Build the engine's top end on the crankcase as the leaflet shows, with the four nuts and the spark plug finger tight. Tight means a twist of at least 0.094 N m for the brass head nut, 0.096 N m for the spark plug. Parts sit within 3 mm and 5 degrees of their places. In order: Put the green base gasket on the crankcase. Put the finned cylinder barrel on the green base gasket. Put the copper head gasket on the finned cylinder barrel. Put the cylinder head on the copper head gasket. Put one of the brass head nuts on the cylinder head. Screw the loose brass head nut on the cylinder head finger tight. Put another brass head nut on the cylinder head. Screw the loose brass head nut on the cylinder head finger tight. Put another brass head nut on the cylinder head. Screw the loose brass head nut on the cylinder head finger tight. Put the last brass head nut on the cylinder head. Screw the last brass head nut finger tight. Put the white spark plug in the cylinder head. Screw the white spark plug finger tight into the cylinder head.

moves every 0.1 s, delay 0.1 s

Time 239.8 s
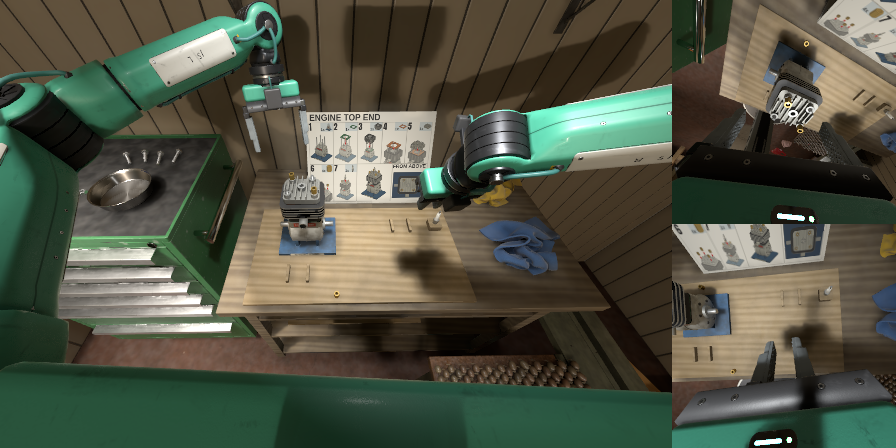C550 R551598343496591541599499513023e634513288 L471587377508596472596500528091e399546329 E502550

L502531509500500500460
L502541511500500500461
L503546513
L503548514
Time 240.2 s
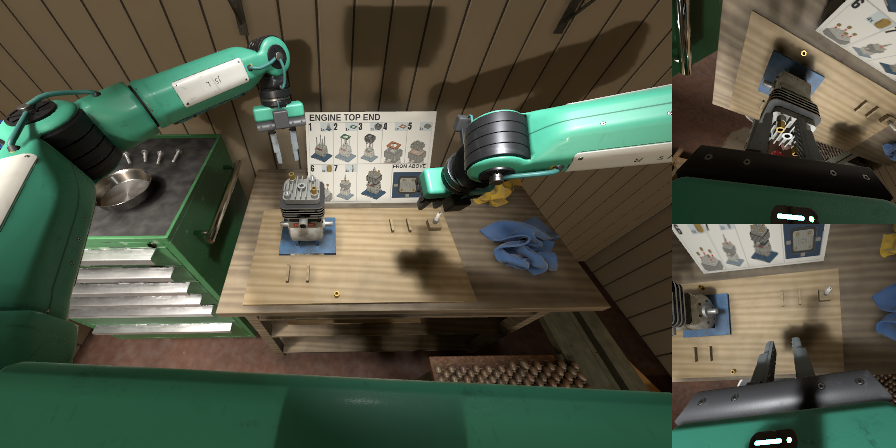C550 R551598343496591541599499513023e634513288 L472601382508595471596500528031e401552330 E502550

L503548514
L503548514
L503548513
L502547514
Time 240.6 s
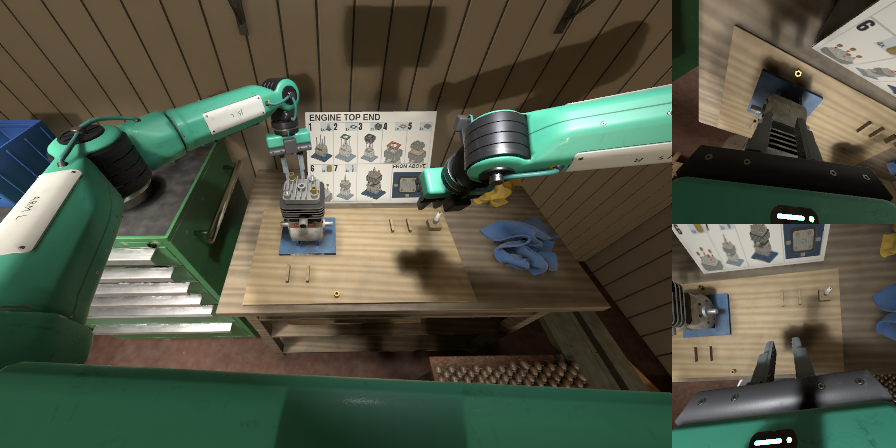C550 R551598343496591541599498513023e634513288 L474622388508595471596500528031e407562332 E502550

L502547514
L503543512
L502536510
L502525507
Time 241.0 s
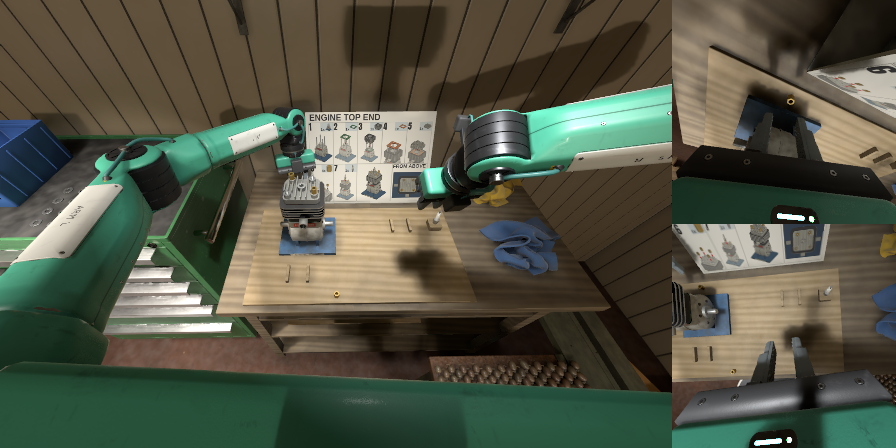C550 R551598343496591541599498513023e634513288 L475642393508595471596500528031e415571334 E502550

L501516503
L500507501
hold
hold
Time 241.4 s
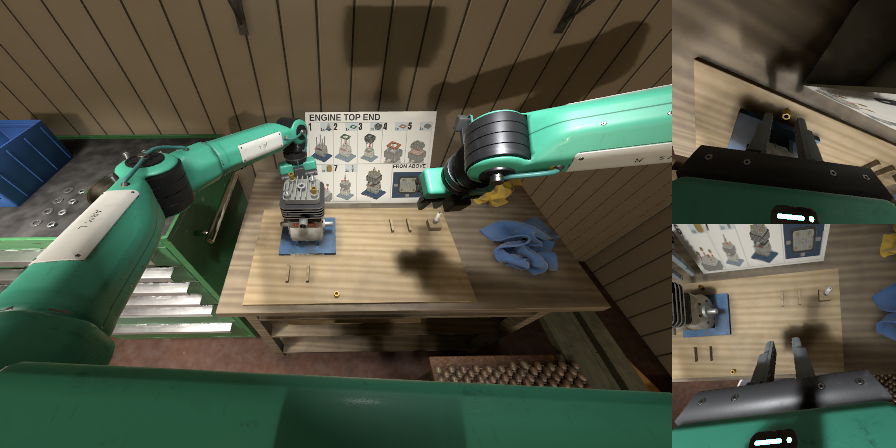C550 R551598343496591541599499513023e634513288 L475648395508596472596500528031e420575334 E502550

hold
L500500498
L501502497
L502505496501499500500
L503508495
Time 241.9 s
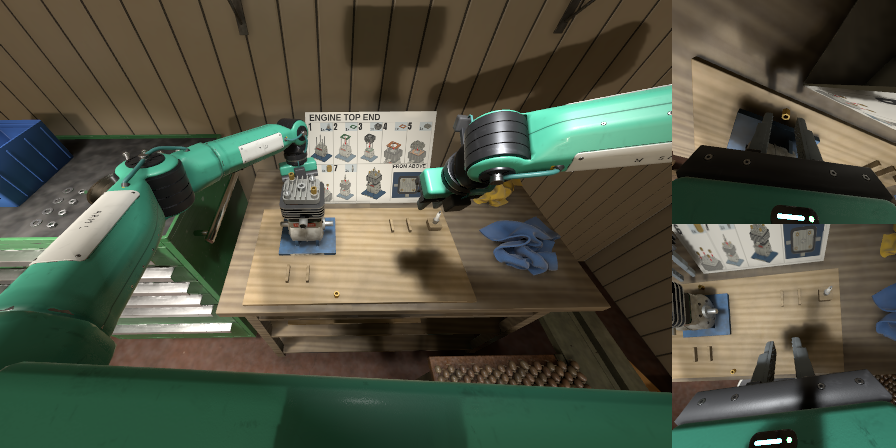C550 R551598343496591541599499513023e634513288 L476649395508596472596500528031e420576334 E502550

L503512494
L503514493
L502514493
L501513494501499499500
